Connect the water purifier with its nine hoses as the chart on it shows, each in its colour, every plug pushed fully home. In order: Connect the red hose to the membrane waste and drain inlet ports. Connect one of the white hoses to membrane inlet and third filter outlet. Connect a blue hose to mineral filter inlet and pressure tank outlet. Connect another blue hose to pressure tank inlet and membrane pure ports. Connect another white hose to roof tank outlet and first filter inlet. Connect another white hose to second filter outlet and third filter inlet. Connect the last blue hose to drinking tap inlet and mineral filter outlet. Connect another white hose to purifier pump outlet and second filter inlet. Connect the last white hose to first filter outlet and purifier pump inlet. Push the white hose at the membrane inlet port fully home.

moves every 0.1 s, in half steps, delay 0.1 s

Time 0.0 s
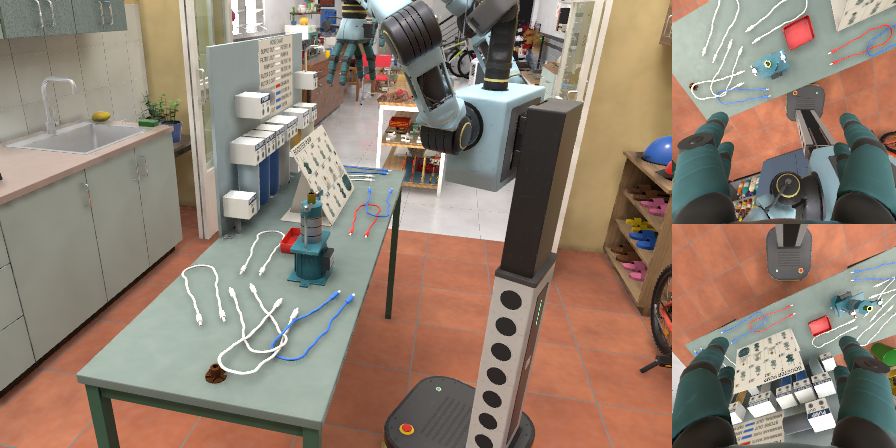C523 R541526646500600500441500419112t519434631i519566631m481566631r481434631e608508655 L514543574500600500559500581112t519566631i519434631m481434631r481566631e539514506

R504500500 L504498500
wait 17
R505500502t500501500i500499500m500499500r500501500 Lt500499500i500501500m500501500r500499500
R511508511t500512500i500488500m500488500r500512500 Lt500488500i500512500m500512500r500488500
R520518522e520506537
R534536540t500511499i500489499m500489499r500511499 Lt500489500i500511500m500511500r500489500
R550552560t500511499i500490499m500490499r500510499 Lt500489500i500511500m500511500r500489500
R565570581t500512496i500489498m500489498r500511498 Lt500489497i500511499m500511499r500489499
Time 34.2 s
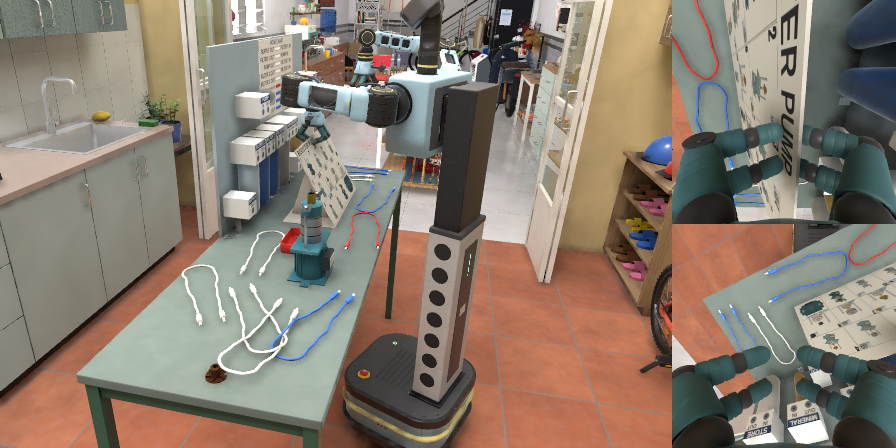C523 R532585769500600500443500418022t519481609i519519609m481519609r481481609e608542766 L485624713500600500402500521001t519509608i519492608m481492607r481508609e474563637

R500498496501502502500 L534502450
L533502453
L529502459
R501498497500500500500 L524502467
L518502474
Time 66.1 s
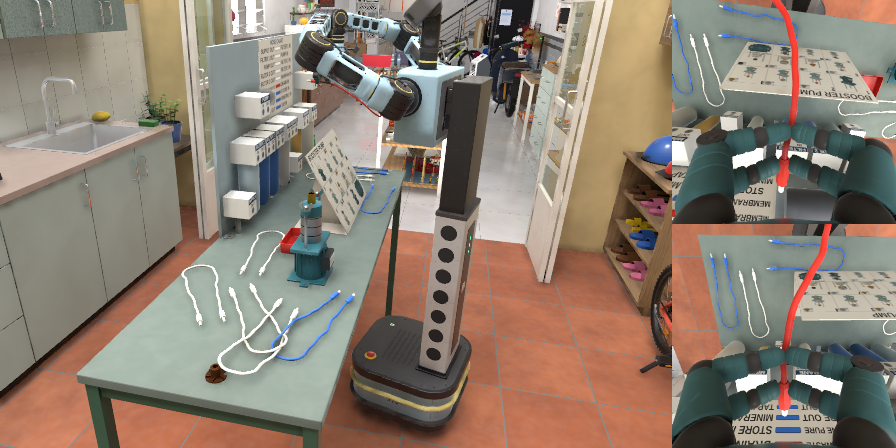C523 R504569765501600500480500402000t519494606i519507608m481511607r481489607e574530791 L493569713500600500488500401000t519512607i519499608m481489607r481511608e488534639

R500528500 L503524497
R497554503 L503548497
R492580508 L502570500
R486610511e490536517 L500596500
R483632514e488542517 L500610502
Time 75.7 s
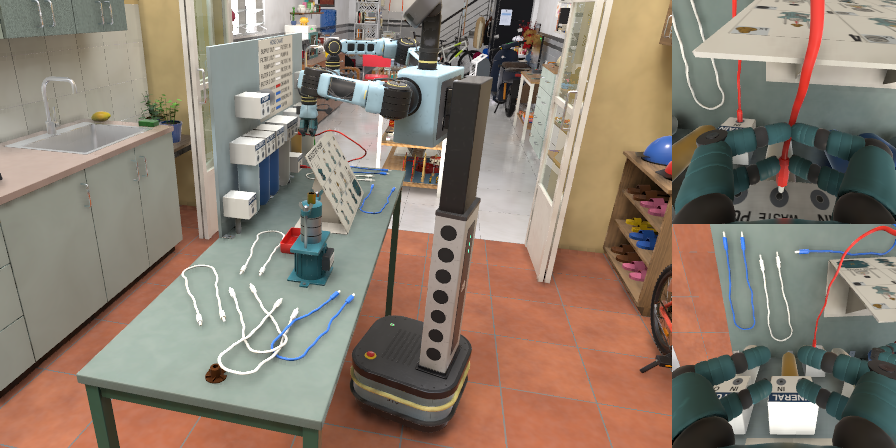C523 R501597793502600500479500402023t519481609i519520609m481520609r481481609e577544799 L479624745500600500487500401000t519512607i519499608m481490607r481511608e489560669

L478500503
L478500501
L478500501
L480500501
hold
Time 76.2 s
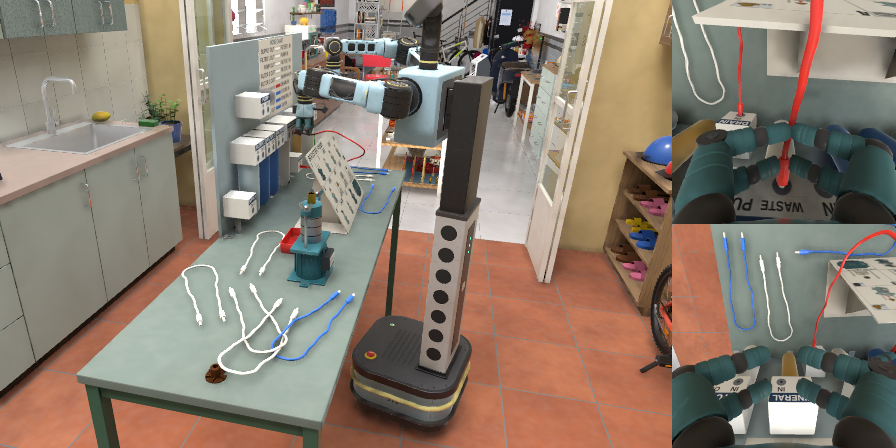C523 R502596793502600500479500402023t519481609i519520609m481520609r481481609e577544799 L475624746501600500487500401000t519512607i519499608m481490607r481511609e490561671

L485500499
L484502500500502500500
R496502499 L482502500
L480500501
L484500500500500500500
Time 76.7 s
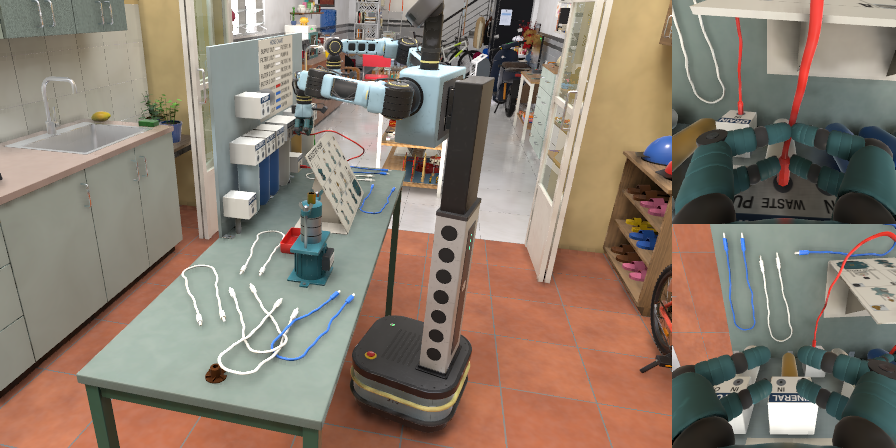C523 R502596793502600500479500402023t519481609i519520609m481520609r481481609e576544799 L474624746500600500486500401000t519512607i519499608m481490607r481511609e491562672

L485500499
L484500500
L482500500
hold
Lr500479480
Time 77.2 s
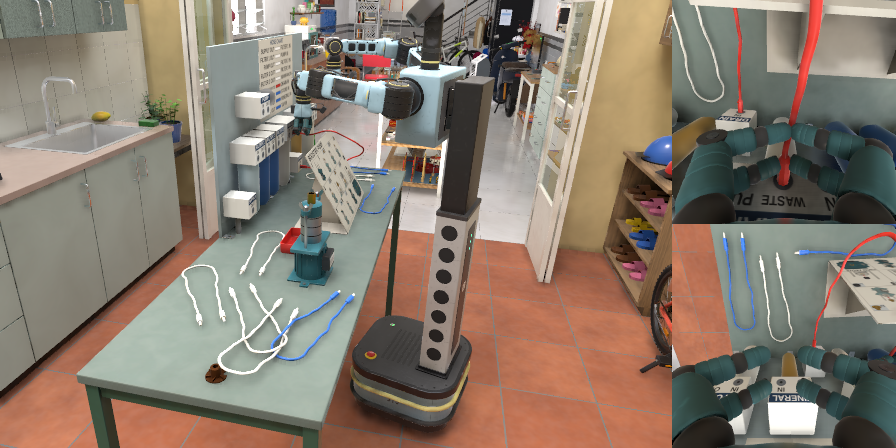C523 R502596793502600500479500402023t519481609i519520609m481520609r481481609e576544799 L473624746500600500486500401000t519512607i519499608m481490607r481511609e491562672

hold
hold
L497502497t500489491i500515484m500516486r500481482
L498502492t500495496i500503493m500507494r500490491
L498502492t500503501i500488500m500496500r500503498
Lt500507502i500482502m500491502r500507500
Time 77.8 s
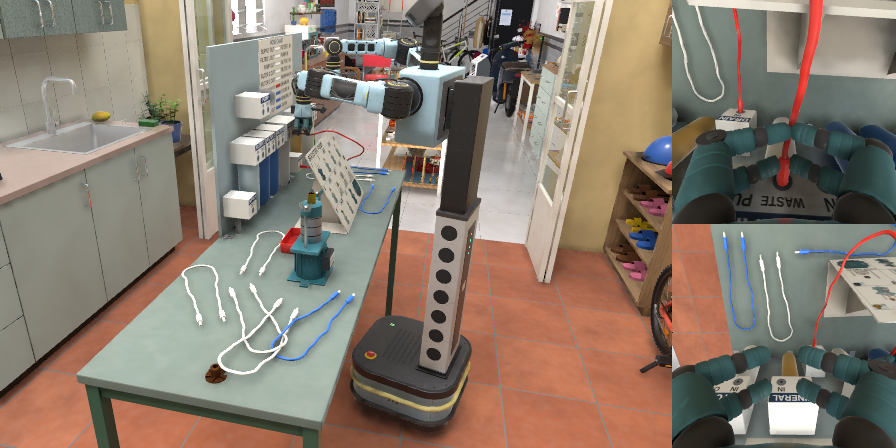C523 R501597793502600500479500402023t519481609i519520609m481520609r481481609e576544799 L474624746500600500486500401000t519512607i519498607m481489607r481512609e491562671

Lt500508503i500482502m500491503r500508501
L503498493i500489502m500492503
L509490494t500501500i500496500m500497501r500503500
L515484492
L524470490m500501500
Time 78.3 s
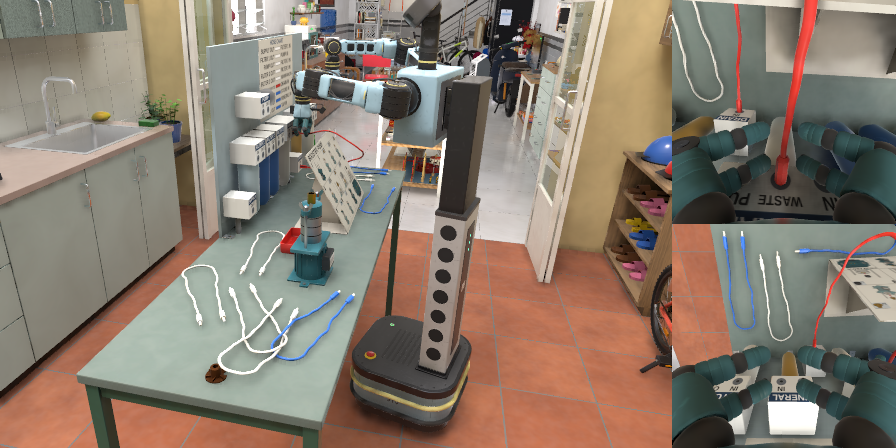C523 R501597793502600500479500402023t519481609i519520609m481520609r481481609e577544799 L473624745500600500486500401023t519519609i519480609m481480610r481520609e490562670

L534456488r500499500
L550438484
L559426482500500498500
L565424481e500456484
L561428482
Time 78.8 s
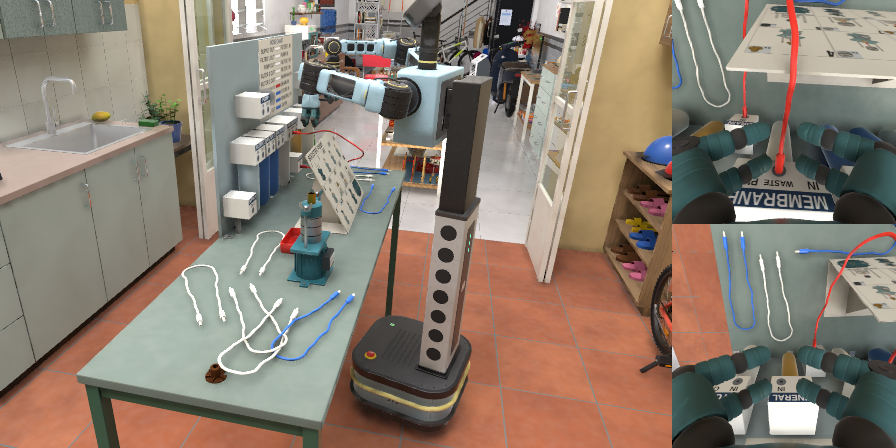C523 R501597793502600500479500402023t519481609i519520609m481520609r481481609e577544799 L482612743500600501486500401022t519519609i519480609m481481609r481519609e489556667

L550442484
L534458488
L519476492
L509490494
hold
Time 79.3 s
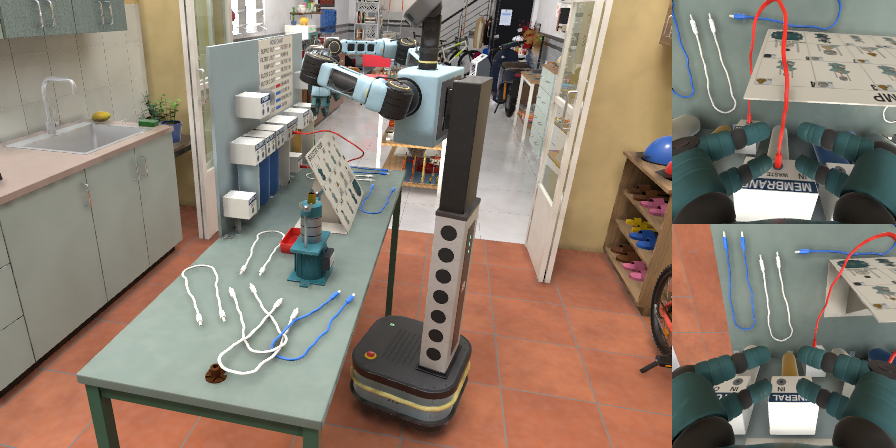C523 R501597793502600500479500402023t519481609i519520609m481520609r481481609e577544799 L491603741500600500486500401022t519519609i519480609m481481609r481519609e489550664

hold
R505496497500508500500 L505496495500506500500
R511494495500518500500 L509494496500516500500
R519492493500534500500 L517488494500530500500
R526490490500548500500 L523484493500544500500
R534488488500566500500 L530480489500560500500
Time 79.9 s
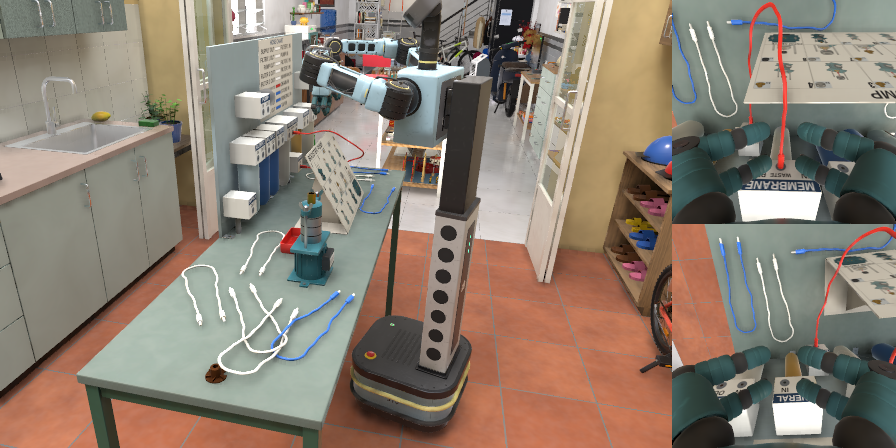C523 R502596793502600500470500404023t519481609i519520609m481520609r481481609e578544800 L492602741501600500478500402022t519519609i519480609m481481609r481519609e489549664

R538488487500580500500e532490507 L534476488500574500500e501492498
R539488481500588500500e532486505 L536474485500582500500e501490498
R535488473500590500500 L535474482500586500500e499492494
R526488461500592500500 L529478475500586498500e495498489
R518490453498592499500 L519484467498588499500
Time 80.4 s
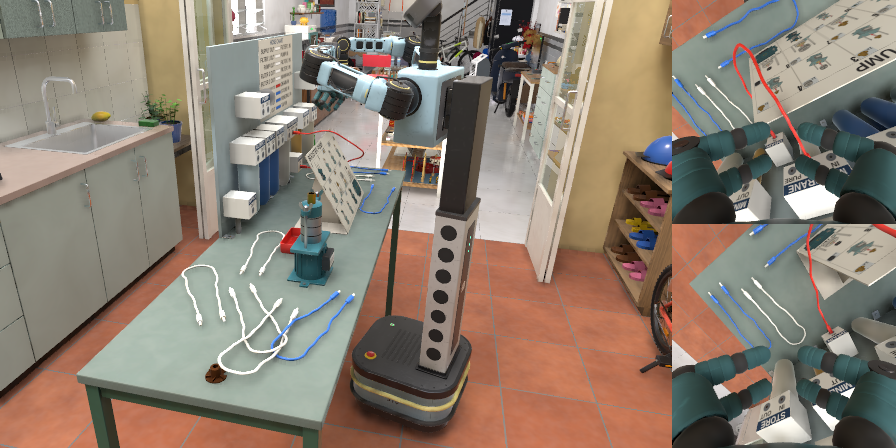C523 R510594790501600499424500436023t519481609i519520609m481520609r481481609e585542802 L499597739500600500432500427022t519519609i519480609m481481609r481519609e489548663

R509494442498592499500 L509488459498588499500
R503496434498592499500 L501490452498588499500
R500496428498594500500e487478487 L498492449498586499500
R499496426498594500500e488472484 L496494448498588500500
R501496426498594500500e488472482 L497496445498588500500
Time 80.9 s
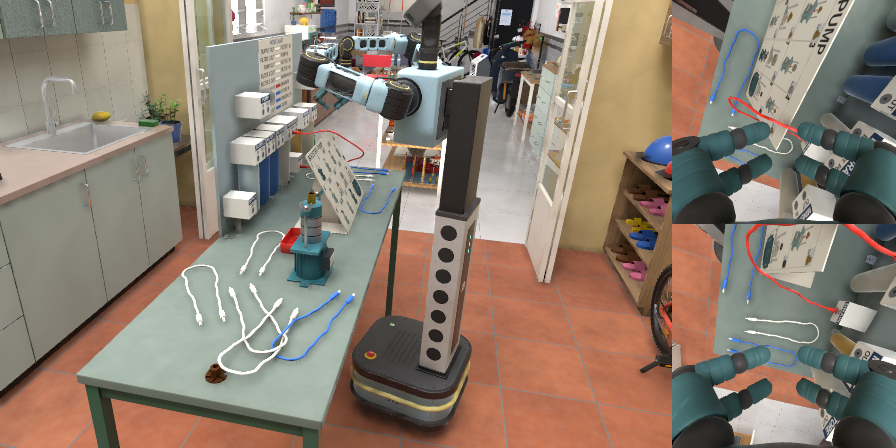C523 R512593779500600498400500499023t519481609i519520609m481520609r481481609e585539800 L500594731500600499401500483022t519519609i519480609m481481609r481519609e486549657

R502496428498592500500e485472481 L495496446496588501500
R500496428499592502500e483472479 L495494446496588501500
R500496428497592503500e482470475 L495494446496588501500
R500498428497592503500e481468474 L495494446498588500500
R500496430499590502500e481468470 L495496446498586500500
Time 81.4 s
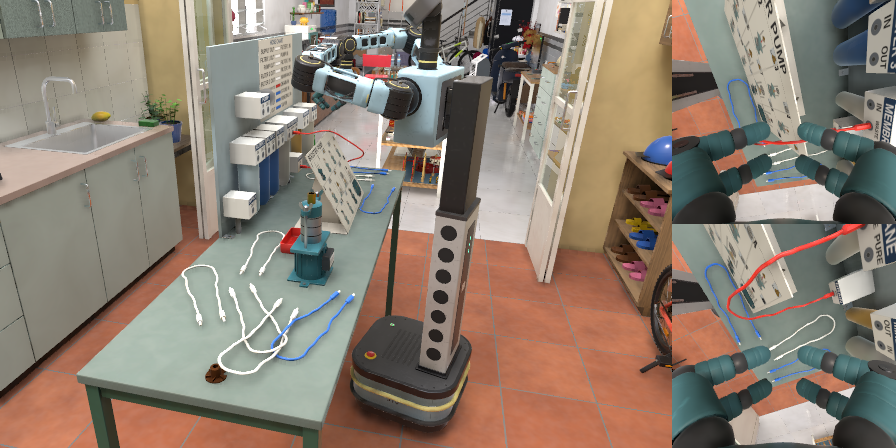C523 R511592763497600498422499563023t519481609i519520609m481520609r481481609e582532796 L499593720498600498412499547022t519519609i519480609m481481609r481519609e483551647

R499496436499582502500e481468470 L496494448498586500500
R501498444498570500500e483472471 L496494448496584501500
R501498459498552500500 L495496454497576503500
R502498473498536500500 L497496462499564502500
R503498485499520502500 L498498472498548500500
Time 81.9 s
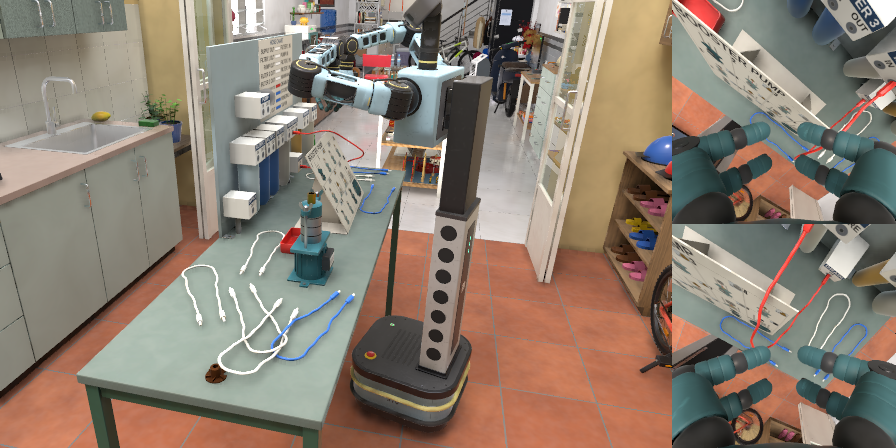C523 R511592751496600499469499595023t519481609i519520609m481520609r481481609e579525789 L498592709496600498457500590022t519519609i519480609m481481609r481519609e481553638

L499498480498532500500
L502498489500518500500
R502500500 L503498495500508500500
hold
hold
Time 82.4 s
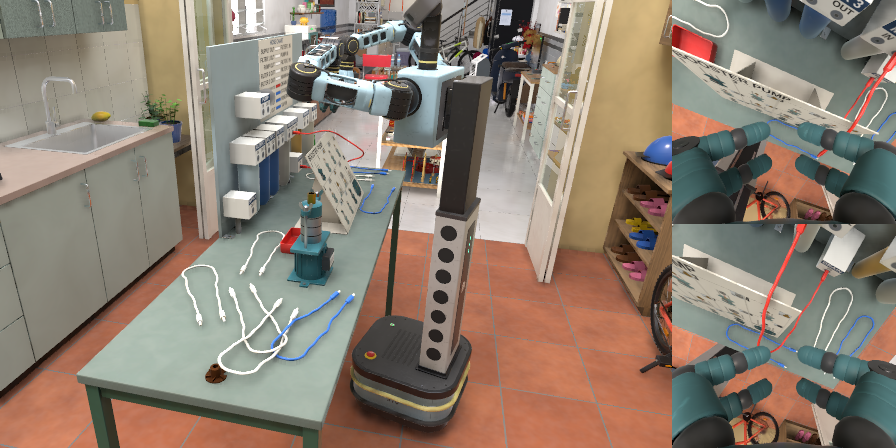C523 R511592749494600499477500597023t519481609i519520609m481520609r481481609e579524788 L497592705495600499480500598022t519519609i519480609m481481609r481519609e481555634

hold
hold
Le502492500
R504498501 L504500499
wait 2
L502498500
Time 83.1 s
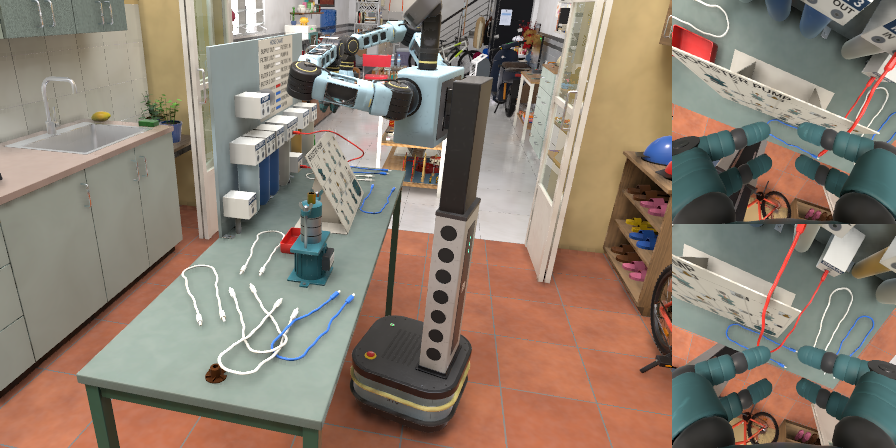C523 R511592749494600499477500597023t519481609i519520609m481520609r481481609e579525789 L498592705495600499480500598022t519519609i519480609m481481609r481519609e481554633

hold
hold
B500499499
B500492490
B501479474
B502465458
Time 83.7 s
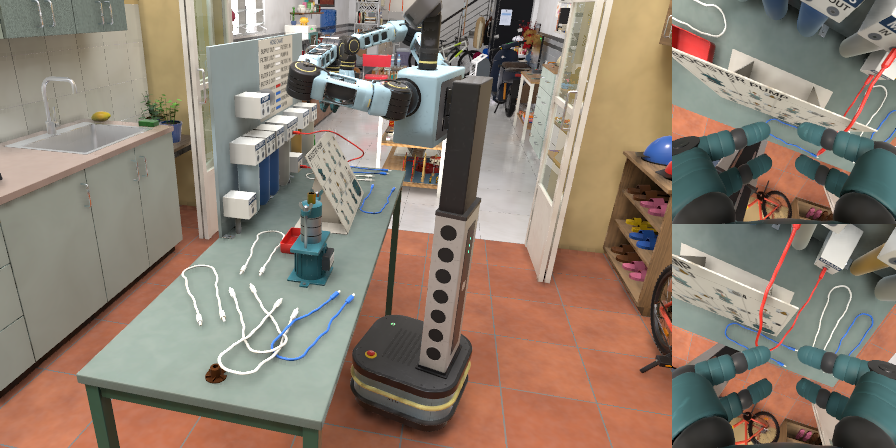C523 R513592751495600500479499598023t519481609i519520609m481520609r481481609e581525790 L498592707496600500482499598022t519519609i519480609m481481609r481519609e481554636

B502455446
B501449439
R508500504 B501450440
B501456447
R497496484502500499500 B501467459
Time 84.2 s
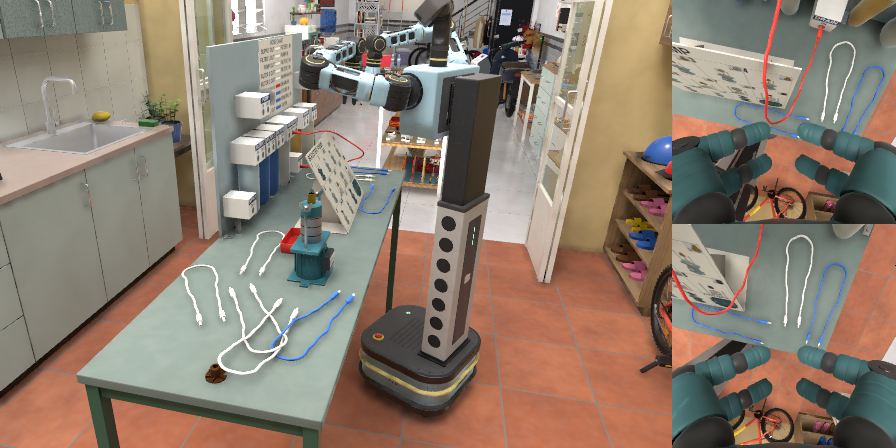C523 R543592791494600499500501600023t519481609i519520609m481520609r481481609e614525811 L520592751495600499502501600022t519519609i519480609m481481609r481519609e486554679

B500481476
hold
hold
hold
R503500501
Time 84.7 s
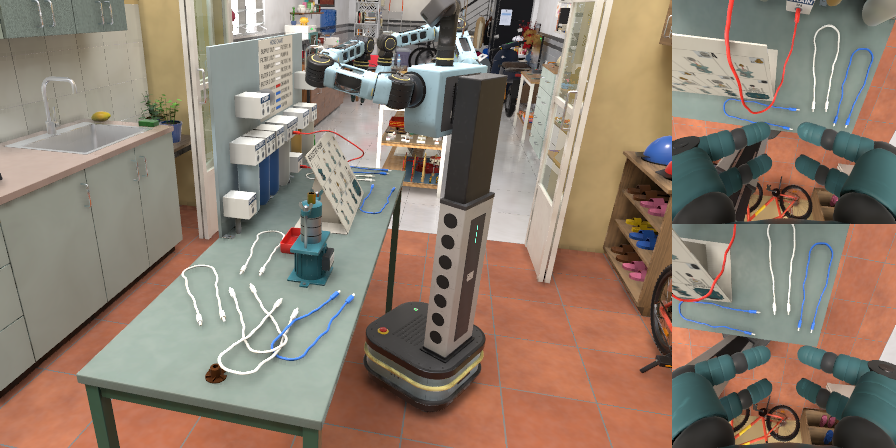C523 R551592797495600501506500600023t519481609i519520609m481520609r481481609e627524816 L526592759495600501508500600022t519519609i519480609m481481609r481519609e490554695

hold
hold
hold
L500500496
hold
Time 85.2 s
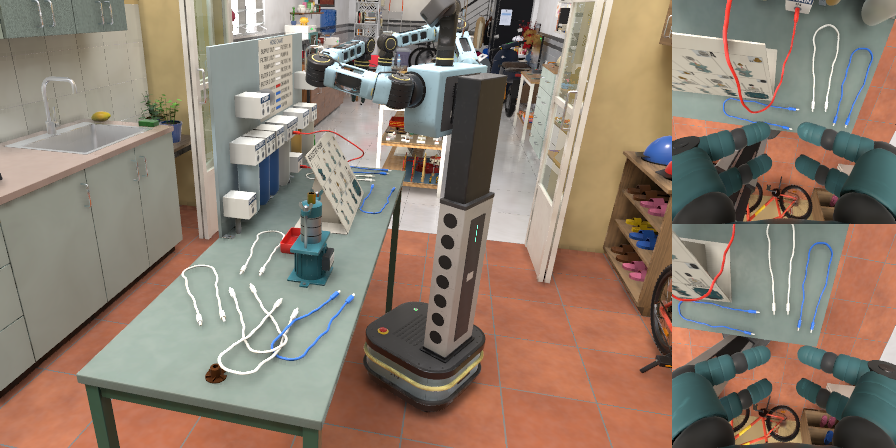C523 R552592798495600500506500600023t519481609i519520609m481520609r481481609e628525817 L527592760495600500508500600022t519519609i519480609m481481609r481519609e490554696

hold
hold
hold
R502512499 L501508497
R500526500 L498516497
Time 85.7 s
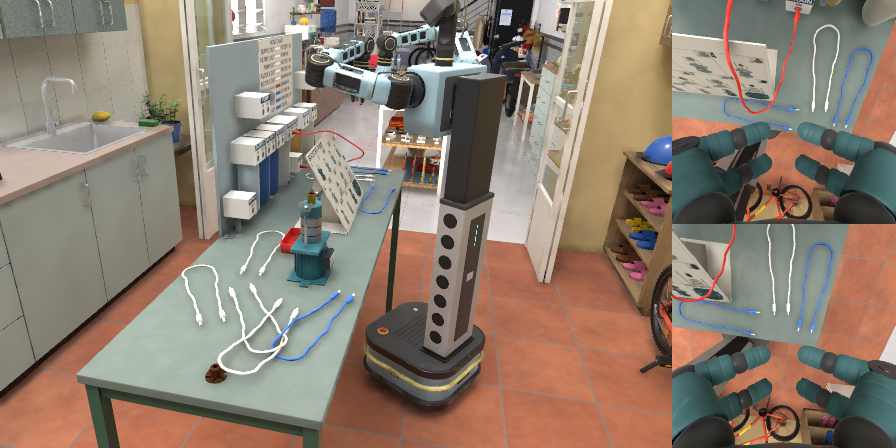C523 R552592798495600500506500600023t519481609i519520609m481520609r481481609e628525817 L526592759495600500508500600022t519519609i519480609m481481609r481519609e490554696

R496550500 L495522496
R492574502 L496526498
R490602506500502500500e466528513 L496526498
R489622509e456540516 L498524497
R489638509e452562525 L500516496
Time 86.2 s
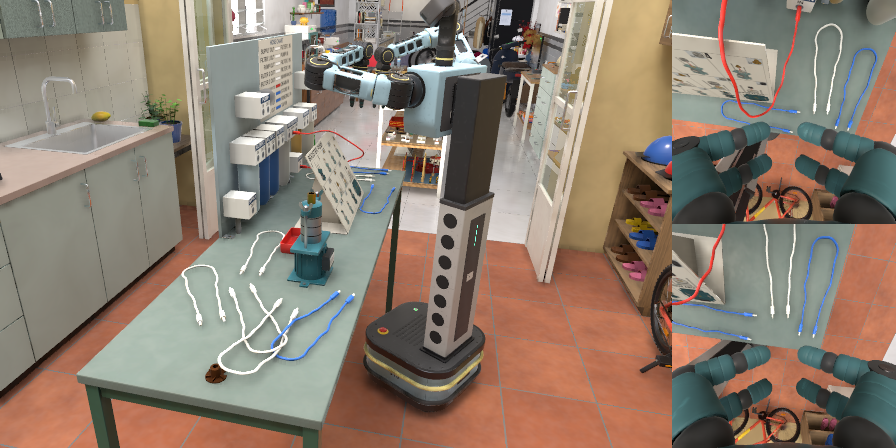C523 R550607799495600500507500600023t519481609i519520609m481520609r481481609e624528818 L525597759495600500508500600022t519519609i519480609m481481609r481519609e489556695

R488646507e453584534 L501508497
R489650509501502502500e453594531
R487648510e455600526
R488640507e460598518
R490626506499502503500e468596513
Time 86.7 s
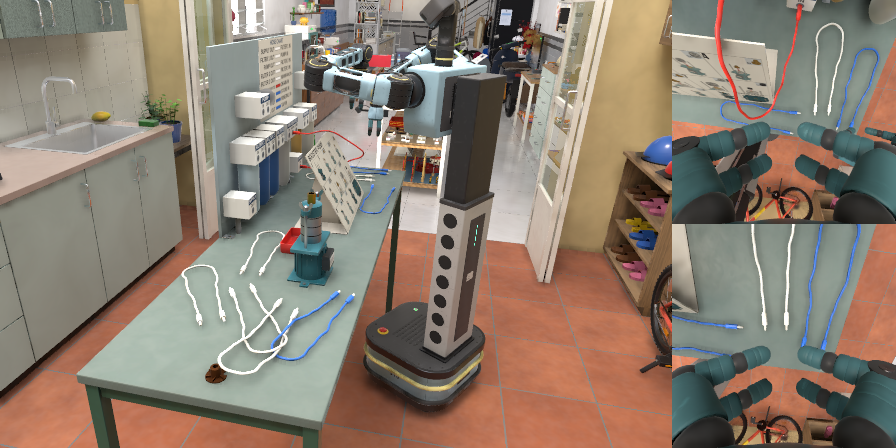C523 R547638801496600500508500600023t519481609i519520609m481520609r481481609e613545824 L525599759495600500508500600022t519519609i519480609m481481609r481519609e489557694

R491604505e477584508
R495582503e484568504
R497554502
R498532501
R498514501
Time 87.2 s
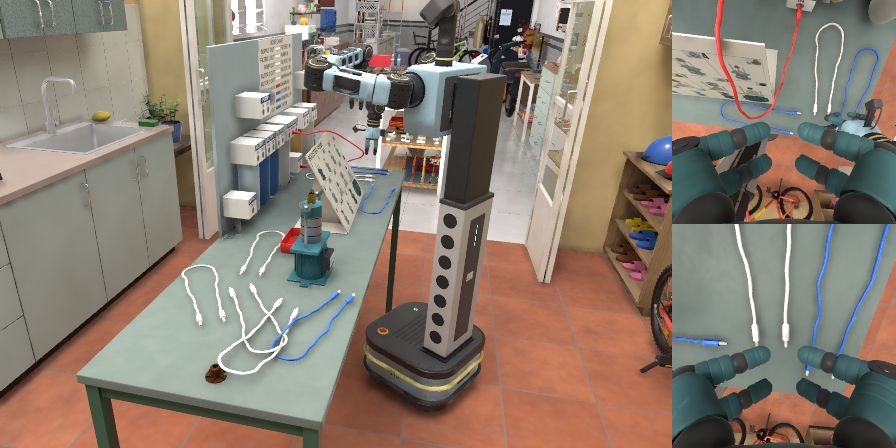C523 R545657802496600500508501600023t519481609i519520609m481520609r481481609e608561826 L525599759495600500508500600022t519519609i519480609m481481609r481519609e489557694

hold
hold
hold
R497514499
R489530501
R476556502
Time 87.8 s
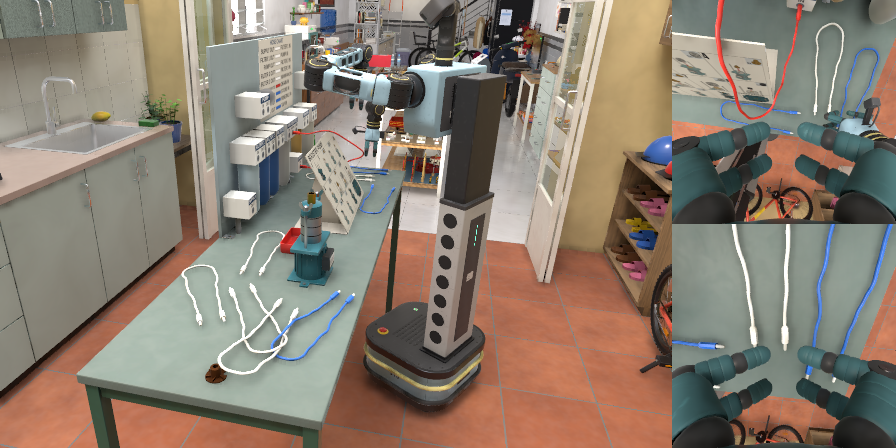C523 R544659803495600500508500600023t519481609i519520609m481520609r481481609e608562825 L525599759495600500508500600022t519519609i519480609m481481609r481519609e489557694

R468578504
R467590503502500499500
R471592502
R482582501e476570474
R493570499e489562481
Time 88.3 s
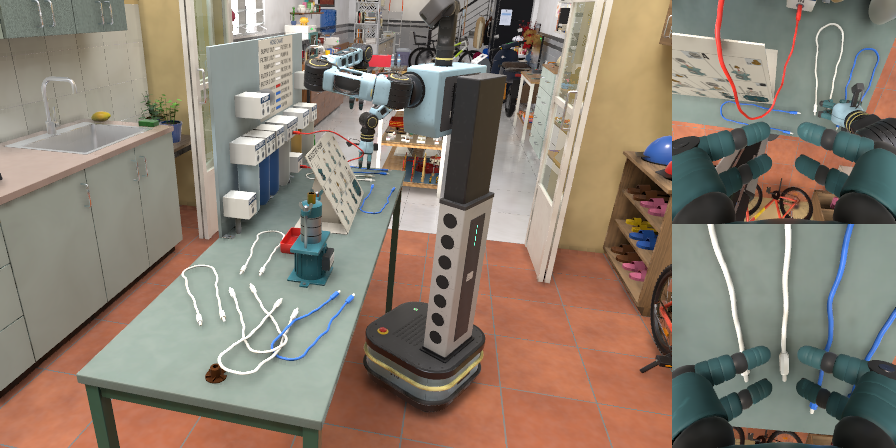C523 R538675804497600500509500600023t519481609i519520609m481520609r481481609e600574821 L525599759495600500508500600022t519519609i519480609m481481609r481519609e489557694

R499552498e494544485
R502534499t500505500i500495500m500495500r500505500
R502518499
Rt500505500i500495500
Rt500505500i500495500m500497501r500503501
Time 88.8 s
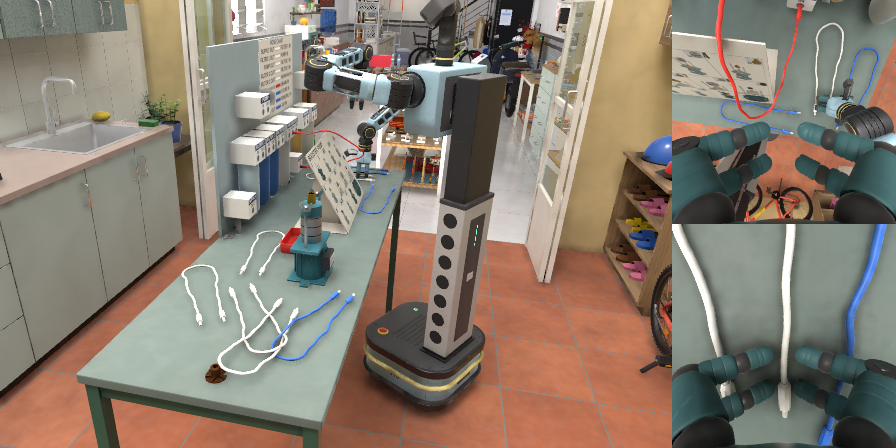C523 R537684804496600501509500600016t519485609i519516609m481516608r481484608e598583818 L525598759495600501508500600022t519519609i519480609m481481609r481519609e489557694

Rt500505501i500495501m500497502r500503502
Rt500504501i500496501m500497502r500503502
Rt500504501i500496501m500502502r500498502
Rt500505501i500496501r500497502
Rt500505500i500495500
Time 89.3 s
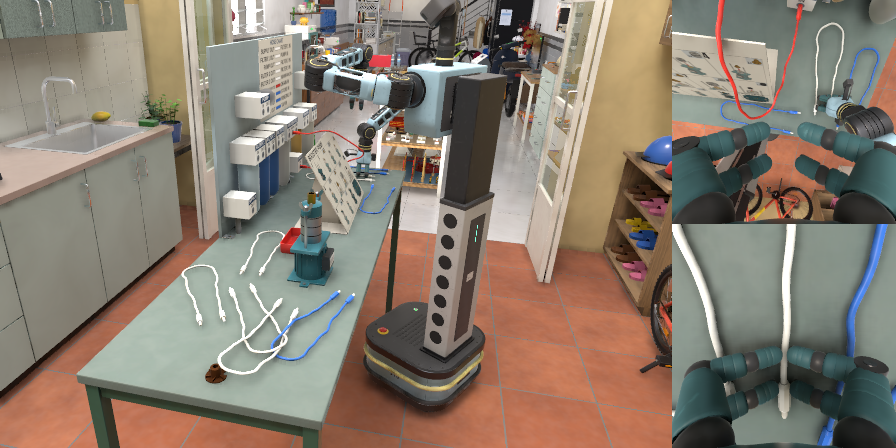C523 R537684804496600501509500600003t519492609i519510609m481513607r481487607e598583818 L525599759495600500508500600022t519519609i519480609m481481609r481519609e489557694

Rt500502499i500496498m500497500r500503500
Rt500507493i500488490m500488493r500512493
Rt500512489i500481483m500482486r500518486
Rt500513488i500480481m500481484r500519484
Rm500482485r500518485
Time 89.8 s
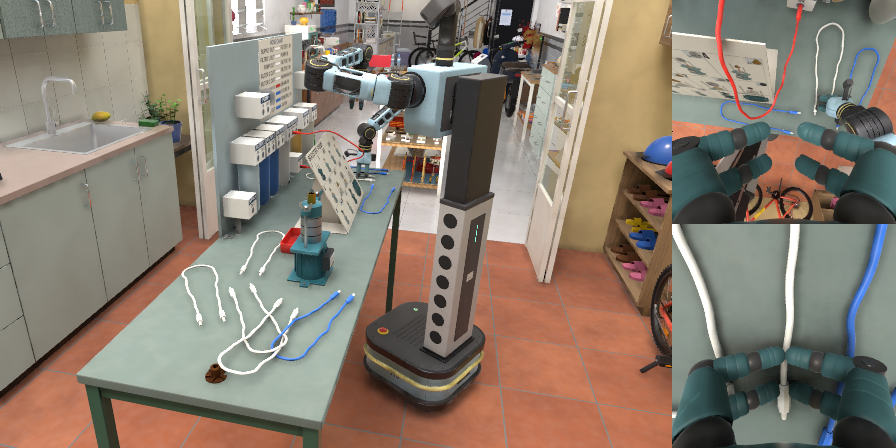C523 R537685804496600501509500600000t519494608i519509608m481511606r481489606e598583818 L525599759495600500508500600022t519519609i519480609m481481609r481519609e489557694

hold
R504498500
R504486500
R503464501
R501440502 L504500500
R498424513 L509508508
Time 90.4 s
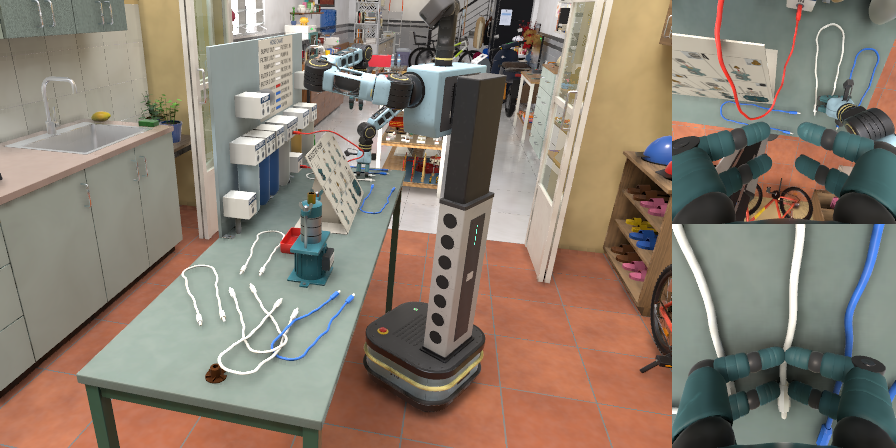C523 R537683804496600501508500600000t519494608i519508607m481511606r481489606e599581819 L525599759495600500508500600022t519519609i519480609m481481609r481519609e489557694

R493418527 L512522521
R486422552e515464514 L518542540
R478432575e509470508 L524560558
R471442595 L533580573
R468450606 L538598582
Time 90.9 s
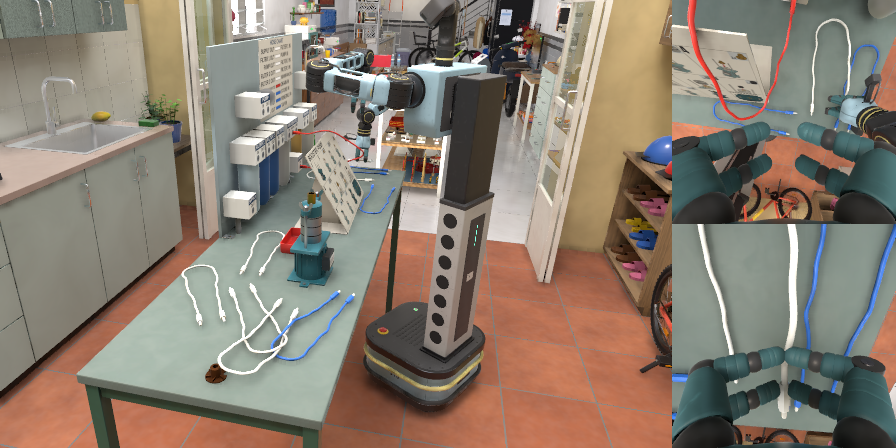C523 R535667812496600501508500600000t519494608i519508607m481511606r481489606e602573823 L527605765495600500508501600022t519519609i519480609m481481609r481519609e491560700

R471458602i500481483 L542614577503502501500
R475464590 L542624570
R480472566 L544632558e542560561
R486480545 L543638547e541560552
R492488523 L540634537e542560545
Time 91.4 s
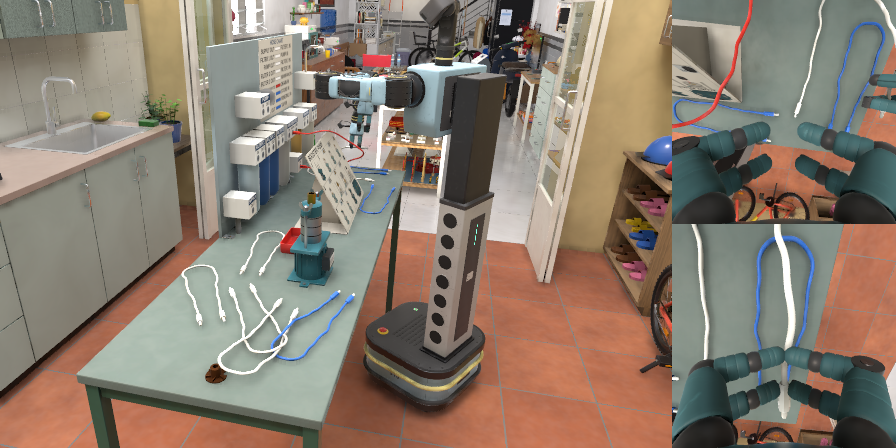C523 R528658832496600500508500600000t519494608i519508607m481511606r481489606e601573822 L535629781495600499509501600022t519519609i519480609m481481609r481519609e498570716

L536626530e542562538
L530604524e537552529
L522584518
L515556510
L509534504503500501500
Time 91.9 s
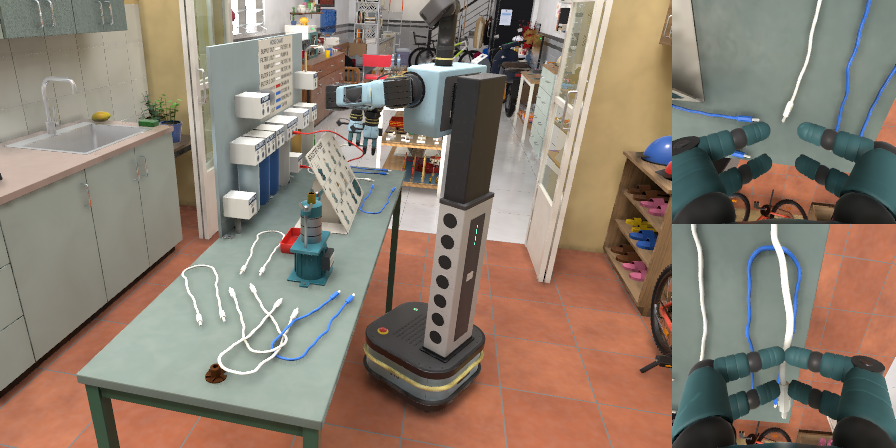C523 R527657835496600500508500600000t519494608i519508608m481511606r481489606e600574821 L542654789495600499509501600022t519519609i519480609m481481609r481519609e507582724

L505516501
hold
hold
hold
hold
Ri500481482
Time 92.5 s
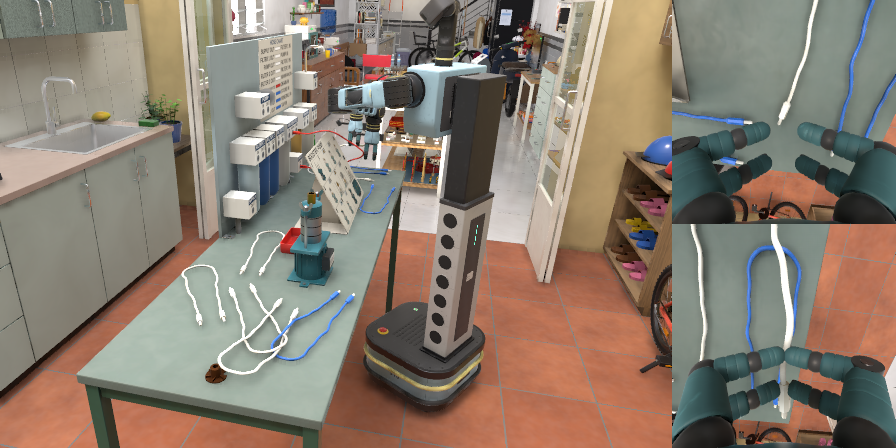C523 R527657835496600501508500600000t519494608i519508608m481511606r481489606e600574821 L544658790495600500509500600022t519519609i519480609m481481609r481519609e509584725

hold
R501498497 L498498497
hold
hold
R501498497
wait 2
R500498496 L500498496
R497498490 L500498491 B501498499
R496498484500498500500 L497498486 B503496497
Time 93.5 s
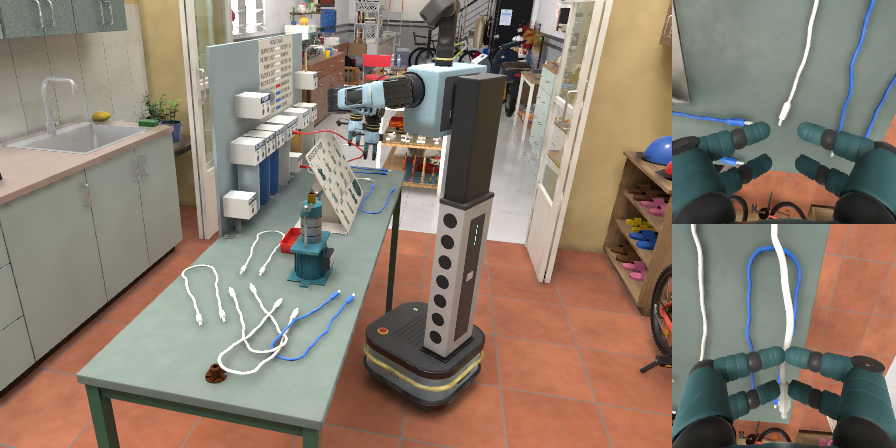C523 R527657835496600501509500600000t519494608i519508608m481511606r481489606e600574821 L543658789495600501509500600022t519519609i519480609m481481609r481519609e508584725

R493498479 L495500480500498500500 B505494496
R490500471 L492500474 B506493495
R486500464501498502500 L490500467500496500500 B507491494
R485498458501496502500e485494490 L489500458 B508490493
R483496452e477496488 L489500453500496500500 B509489492
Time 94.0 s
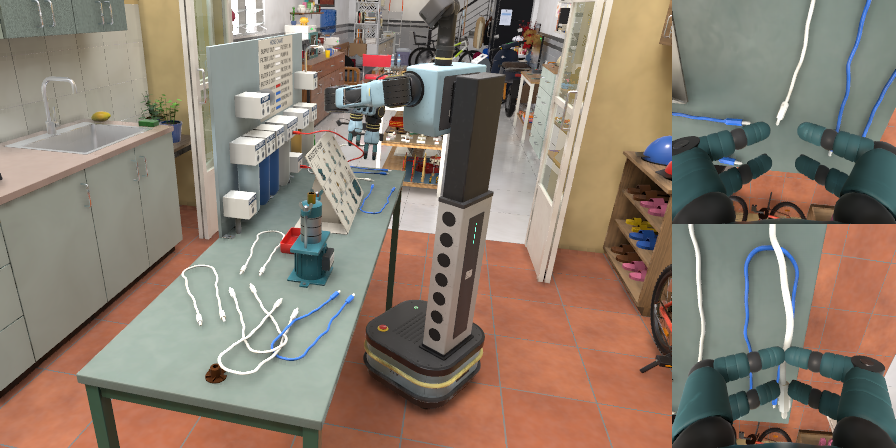C523 R527657836496600501509499600000t519494608i519508608m481511606r481489606e600574824 L543658790495600501509499600022t519519609i519480609m481481609r481519609e506584728

R482498450500496500500e475498485 L487500452 B509489492
R481498449500496500500e476498484 L486500450498496501500 B509488492
R479498447500494500500 L486500450498496501500 B509488491
R482498448 L486500452497496499500 B509488491
R482498450498496501500 L487498454499496498500 B509489492
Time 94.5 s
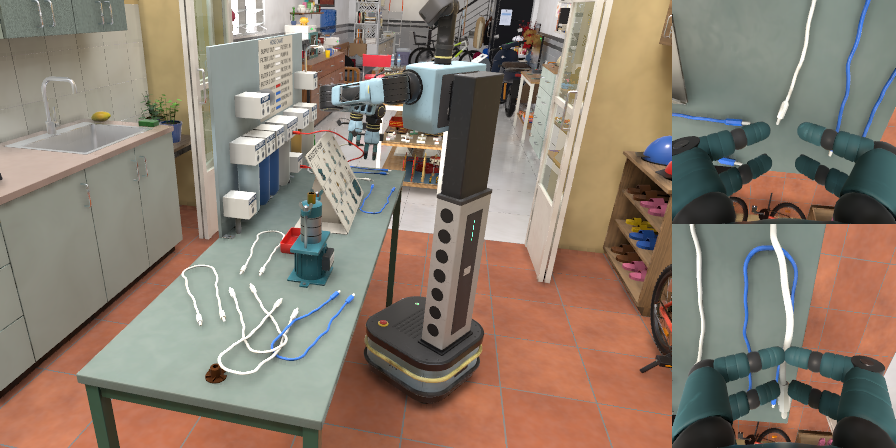C523 R528657837496600501509499600000t519494608i519508608m481511606r481489606e601572830 L544658790495600501510499600022t519519609i519480609m481481609r481519609e501583732

R481498453498496501500 L488498455499496498500 B509490493
R482498457 L490500459500496500500 B508491493
R485498462500498500500 L490500463 B506492494
R490498471500498500500 L493500471498498501500 B505493496
R493498476 L496498476 B503495497
